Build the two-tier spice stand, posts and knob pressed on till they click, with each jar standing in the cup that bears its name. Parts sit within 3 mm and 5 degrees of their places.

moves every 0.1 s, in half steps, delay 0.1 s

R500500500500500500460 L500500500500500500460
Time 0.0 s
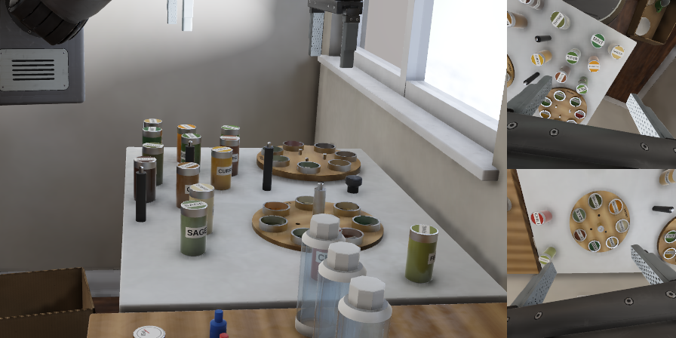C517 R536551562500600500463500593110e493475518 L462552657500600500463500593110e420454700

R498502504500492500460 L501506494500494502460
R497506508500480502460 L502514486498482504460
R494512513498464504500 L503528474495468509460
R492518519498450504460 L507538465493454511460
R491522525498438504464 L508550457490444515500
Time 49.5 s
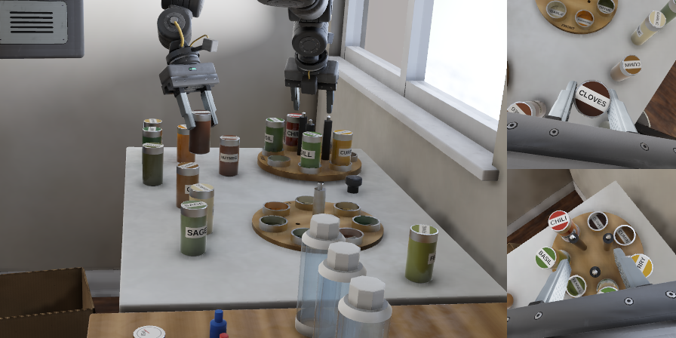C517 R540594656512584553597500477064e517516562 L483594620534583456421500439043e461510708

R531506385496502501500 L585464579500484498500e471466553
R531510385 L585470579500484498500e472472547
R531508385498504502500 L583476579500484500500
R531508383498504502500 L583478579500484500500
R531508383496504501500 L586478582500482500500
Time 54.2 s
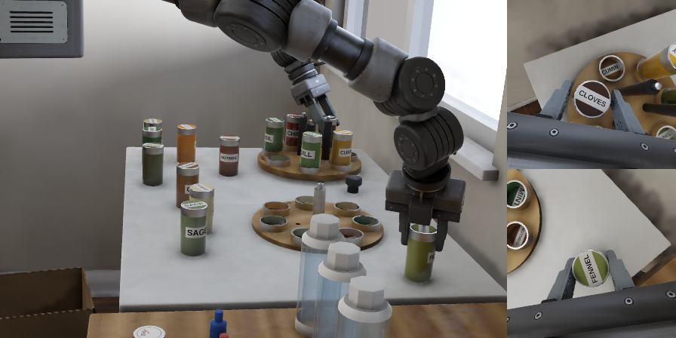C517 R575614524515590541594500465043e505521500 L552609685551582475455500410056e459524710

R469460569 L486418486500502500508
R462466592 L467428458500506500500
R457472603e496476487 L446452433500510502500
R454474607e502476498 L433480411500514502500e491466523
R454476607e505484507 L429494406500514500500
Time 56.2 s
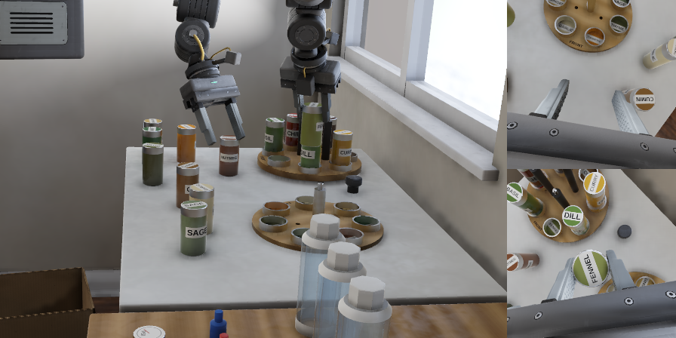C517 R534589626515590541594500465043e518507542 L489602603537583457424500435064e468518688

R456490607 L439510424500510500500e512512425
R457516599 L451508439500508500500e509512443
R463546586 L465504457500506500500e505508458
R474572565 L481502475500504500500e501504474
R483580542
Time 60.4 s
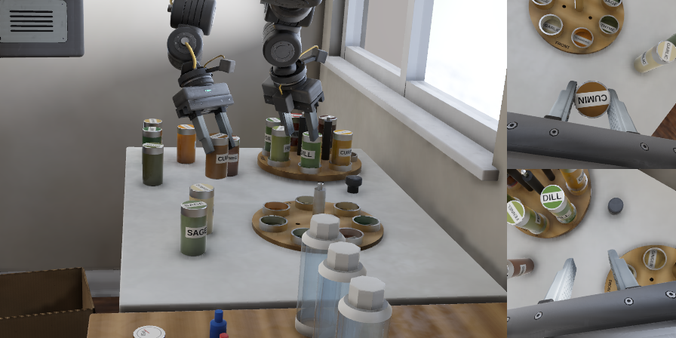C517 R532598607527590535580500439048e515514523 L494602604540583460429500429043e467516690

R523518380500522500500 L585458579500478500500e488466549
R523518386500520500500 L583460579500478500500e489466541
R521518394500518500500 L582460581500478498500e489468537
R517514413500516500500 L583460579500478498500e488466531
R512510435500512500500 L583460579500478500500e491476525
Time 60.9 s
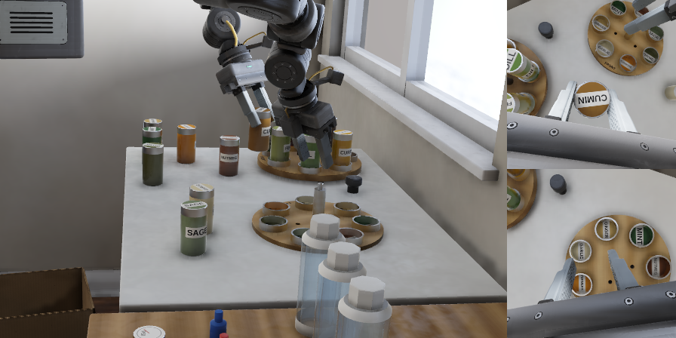C517 R537603579532590530568500427048e505516500 L515592623547583469444500417043e464508700

R507506459498508500500 L582460581500478500500e491478521
R504502480 L582460583500476500500e494478513
L582462581500476498500e495476507
L582470581500478498500
L584478581500478498500
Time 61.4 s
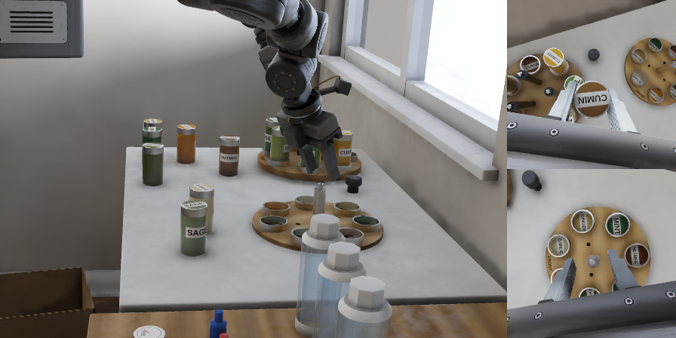C517 R539604572534590528564500424048e503516497 L536582643552583478461500408043e463503703

L586484583500476500500
L584492583500476500500
L582502581502478500500
L572530570502480498500
L550568549500486498500
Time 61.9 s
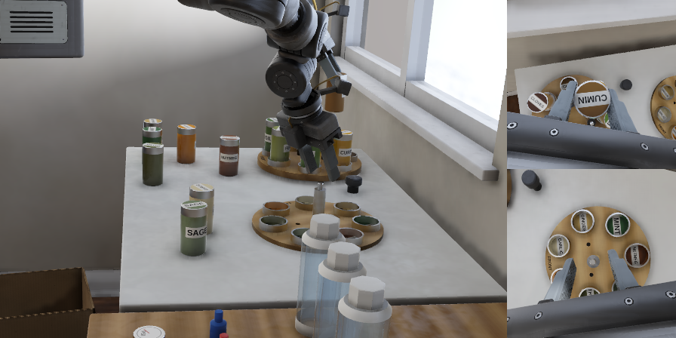C517 R539604572534590528564499423048e503516497 L557580664555583489480500402043e466507696

L529598528500492498500
L516602516500496498500
L509588509
L503566504500498500500
L502540500
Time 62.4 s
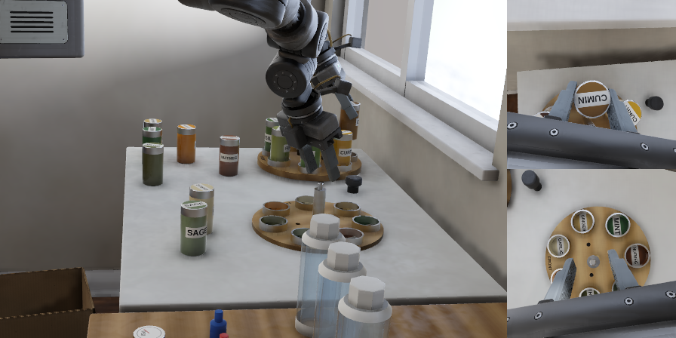C517 R539604572534590528564500424048e503516497 L564602670556582492485500401043e467524687

L500518498
hold
L498500500
hold
hold
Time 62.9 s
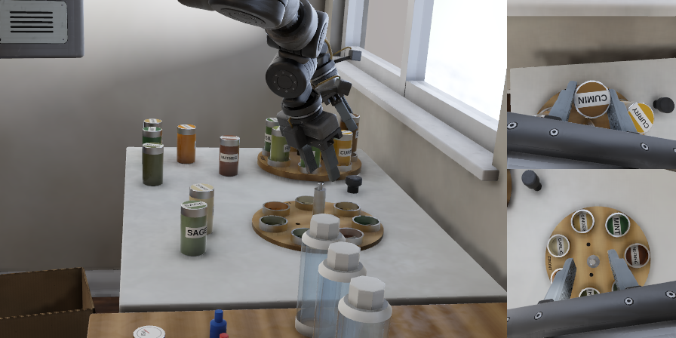C517 R539604572534590528564500424048e503516497 L564606670556583492486500401043e467526686

L500504500
L500510500
L500514500
L500512500
L500512500
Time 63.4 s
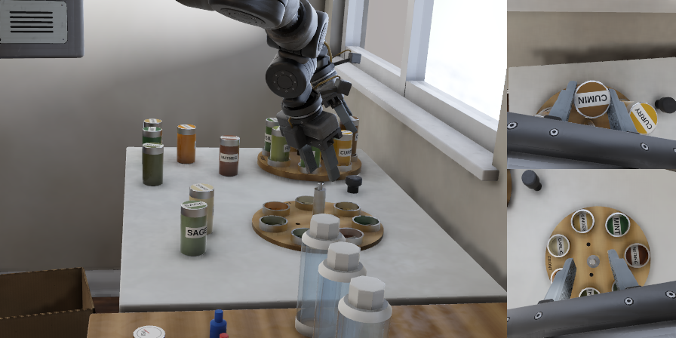C517 R539604572534590528564500424048e503516497 L564608670556583492486500401043e467528684

L500512500
hold
L500502502
hold
hold
hold
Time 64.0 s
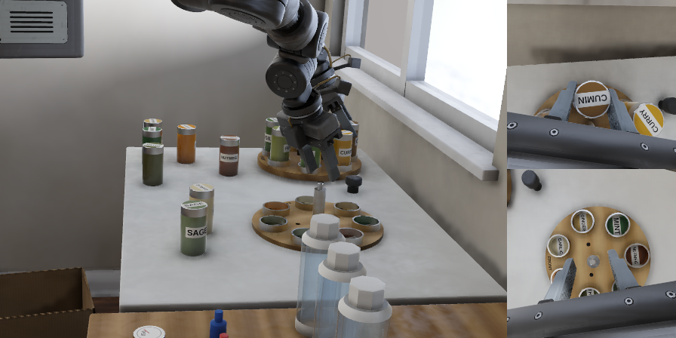C517 R539604572534590528564500424048e503516497 L564610670556583492486500401043e467530683

R502534502
R503566506
R503580504
R502566502 L500500500
R500544500 L498504500
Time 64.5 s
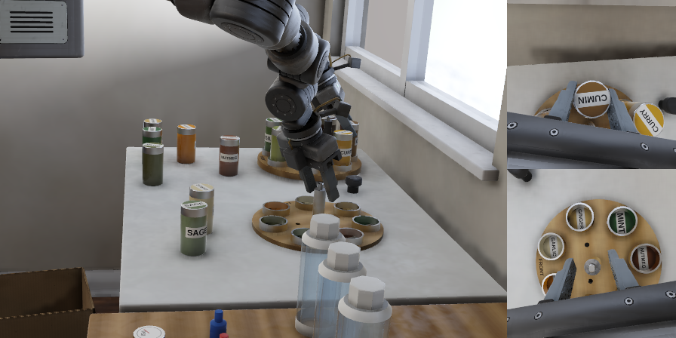C517 R539617572533590528564500424048e504524499 L564610670556583492486500401043e467530683

R498520500 L498508500
R500506500 L498508500
hold
hold
R498498502500500500460 L500500500500500500513
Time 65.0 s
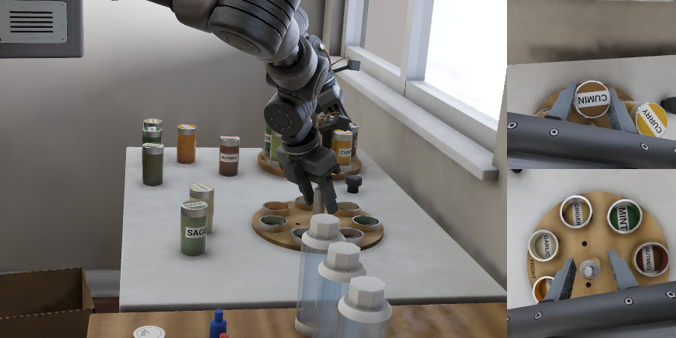C517 R539620572534590528564500424048e504525500 L564611670556583492486500401043e467531682

R498498502500500500460
R500500500500500500460
R500500500500500500460
R500500500500500500472e503494504
hold
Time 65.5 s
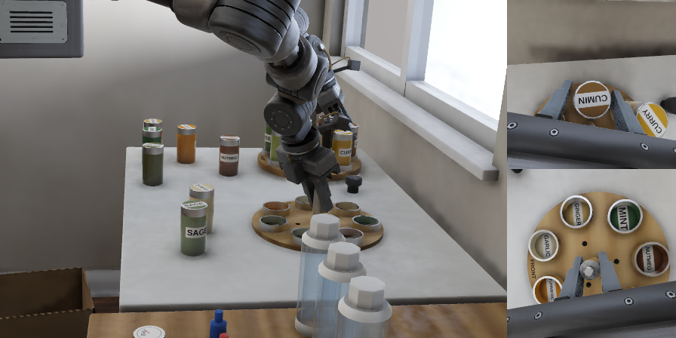C517 R539620572533590528564500424021e504525500 L564611670556583492486500401056e467531682

R500496502 L500496500
R499480506500498500500 L498480500
R500462514500494500500 L494462499
R501442536500488500500 L484440500500504500500
R497432558500482500500 L466428498500506502508
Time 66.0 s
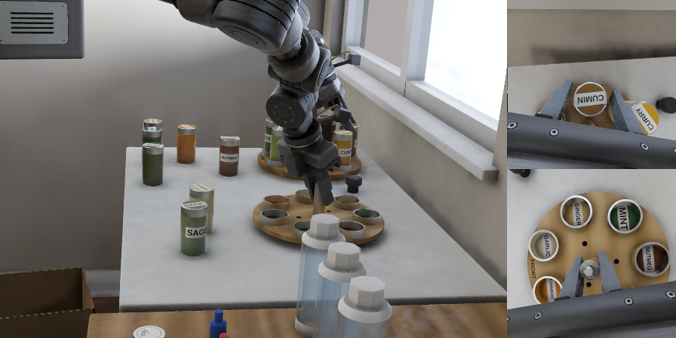C517 R539614575532590529567500426021e506522501 L563605669556583492485500401056e467525688

R498426580500476500500 L438432498499512504500
R499426591500470498500 L412448493499518504500e471430601
R500428595500468498500 L394470491501522504500e463448598
R498428595502468500500 L386488490501522506500
R498432598502468500500 L382498489501522506500
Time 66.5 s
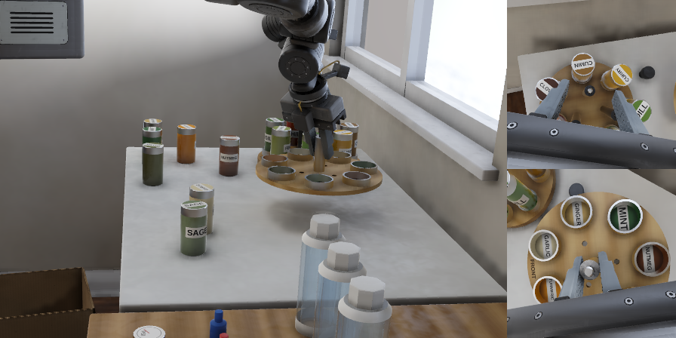C517 R539597597524590536584500445021e512512515 L542594668552584485471501404064e459510712

R498440598500466500500e522460577 L382504489501522506500
R499450607500464498500e521464587 L383510487501522506500
R498460611500464498500 L384516489501524506500
R498474613500462498500 L384520489501524506500e466496546
R498484615500462500500 L382522489501522506500e466498542
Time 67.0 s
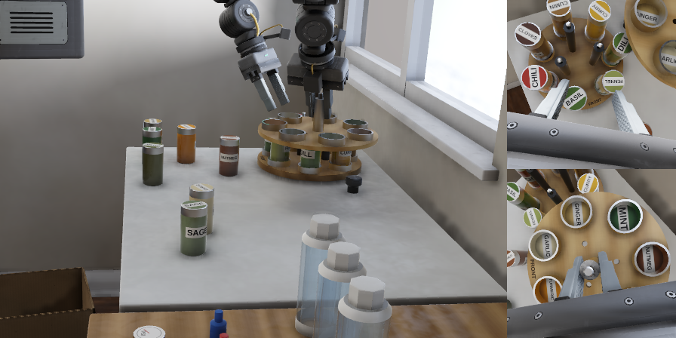C517 R539586624512590542596500474021e517505537 L513596665545587477454501411064e450508727

R498494613500462500500 L384522489501522506500
R498496615502462498500 L386520490503522506500
R498498615502462498500 L384520491503522506500
R498496613500462498500 L386520490503522504500
R499498605500464500500 L392520490501520504500e479510526
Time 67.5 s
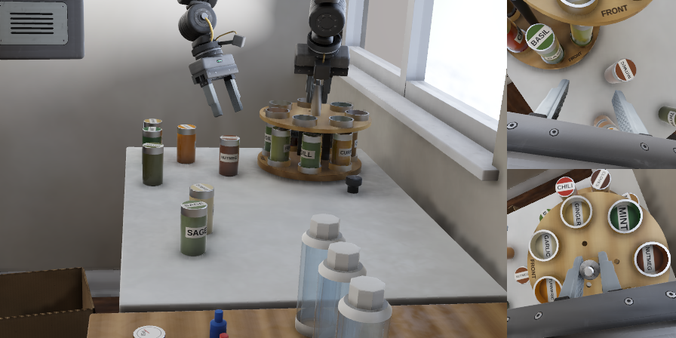C517 R539586652496590543600500508021e516506567 L485601663536589472438500421064e442510735

R499500591500468498500 L406516492501518504500e482508518
R499506570500476498500 L428512495501514504500
R500506548500484498500 L446510493502512502500
R503502525 L472504494
R501500506
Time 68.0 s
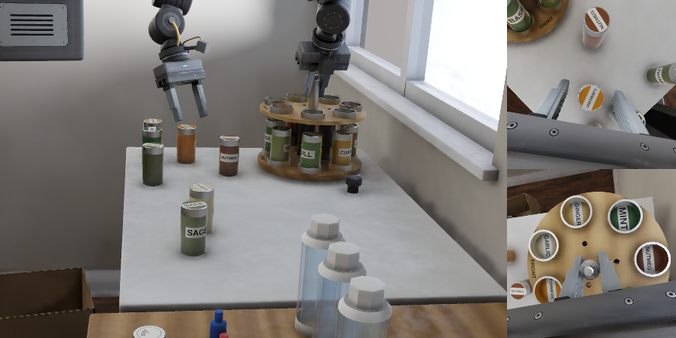C517 R538587669489590542596500527021e508508590 L468604662531590469430500429064e439512739

hold
R500496498
R500496500500498500500
hold
hold
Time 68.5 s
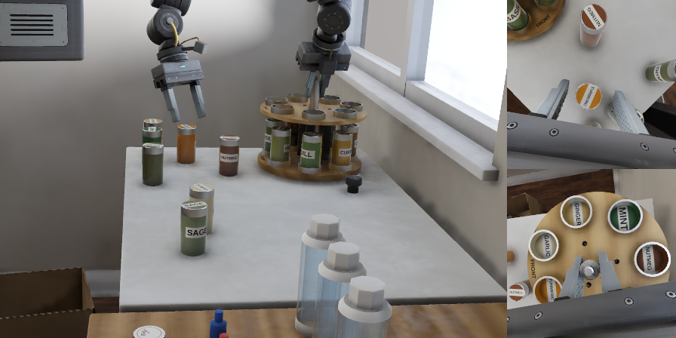C517 R539587669488590542596500527021e508508590 L468604662531590469430500429064e439512739

L498498500
hold
hold
R499496496
hold
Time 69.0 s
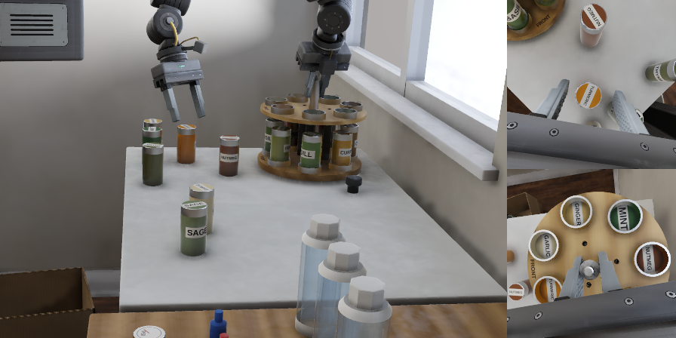C517 R539587669488590542596500527021e508508590 L468604662531590469430500429064e439512739

hold
hold
R500502502
R500508502
R498512502
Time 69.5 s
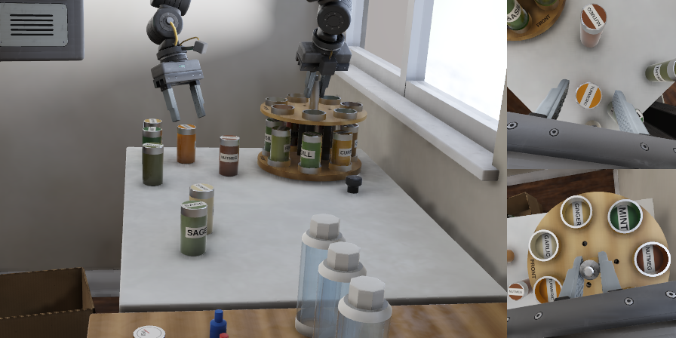C517 R539588669488590542596500527021e508509590 L468604662531590469430500429064e439512739

R500510498
R500510498
R500506498
R498504500
hold
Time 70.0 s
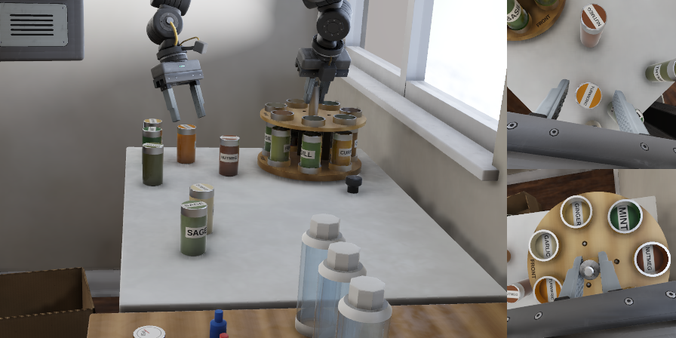C517 R539591669488590542596500527021e508511591 L468604662531590469430500429064e439512739

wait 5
R500496500
hold
R498496500
R498496500
hold
